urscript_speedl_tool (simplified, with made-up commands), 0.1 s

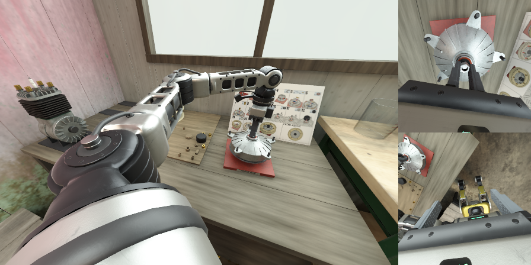R 246 -39 85, 0 100 0, 51 0 -86, 110. L 224 305 453, 0 100 0, 52 0 85, 18. Base. Head 60 35. Camera 449, 0 57 82, 100 0 0

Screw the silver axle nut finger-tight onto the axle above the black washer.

right: speedl(in_tool([0.000, 0.000, 0.000, 0.00, 0.00, 0.00]), a=5)
right: rq_move(0)
left: speedl(in_tool([-0.001, 0.003, 0.001, 0.00, 0.00, 2.01]), a=5)
left: rq_move(255)
set_base([0.000, 0.000, 0.00])
set_head([0.00, 0.00])
